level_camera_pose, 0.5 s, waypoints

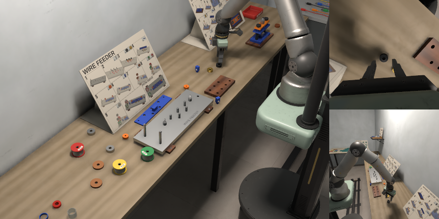R 276 1148 1838, 0 100 0, 5 0 -100, 46. Base. Camera 1201, 0 63 78, 100 0 0
R569787709500600500505500400046 B500500500

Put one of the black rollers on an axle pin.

R569797710
